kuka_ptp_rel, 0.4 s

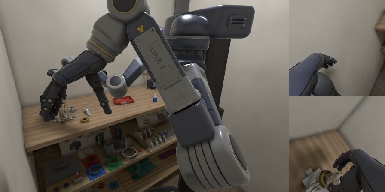R joints -30 60 60 72 -56 -68 8, 640 -276 149, 0 0 -100, 80 -60 0, 39, tips 15 19 125, 24 72 126, 6 73 125, -10 40 66, -22 39 59. L joints -101 -66 141 125 74 -112 23, 361 337 326, 0 0 -100, -100 0 0, 96, tips 15 12 123, 21 -106 124, 4 -106 125, -13 -107 122, -28 -104 102. Torso joints 656. Base. Camera 263 684 480, -12 -94 -33, -99 12 1

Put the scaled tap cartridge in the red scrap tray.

R: PTP_REL {A1 -0.46, A2 -0.35, A3 1.59, A4 -0.42, A5 -0.35, A6 1.62, A7 0.06}
R: GRIP(24.1)
R: SET_thumb({thumb_x 0.1, thumb_y 5.7, thumb_z 0.0})
R: SET_index({index_x 0.0, index_y -7.6, index_z 0.0})
R: SET_middle({middle_x 0.0, middle_y -6.4, middle_z 0.0})
L: PTP_REL {A1 0.02, A2 0.05, A3 -0.04, A4 0.02, A5 -0.04, A6 0.02, A7 -0.03}
